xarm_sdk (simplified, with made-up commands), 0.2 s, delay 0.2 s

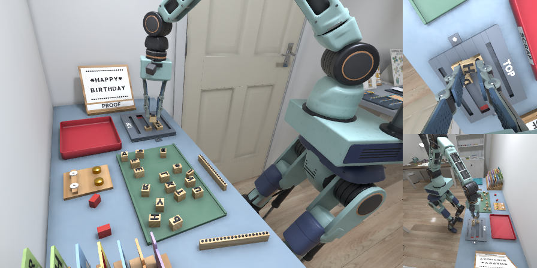R 543 -209 89, 6 1 -100, 99 8 6, 23. Base. Camera 546 547 427, -21 -85 -48, -98 19 9
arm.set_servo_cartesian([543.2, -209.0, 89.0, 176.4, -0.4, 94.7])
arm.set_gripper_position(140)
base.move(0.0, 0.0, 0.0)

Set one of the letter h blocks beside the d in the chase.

arm.set_servo_cartesian([539.5, -278.6, 75.2, 174.6, -0.3, 106.1])
arm.set_gripper_position(79)
base.move(0.0, 0.2, 0.0)
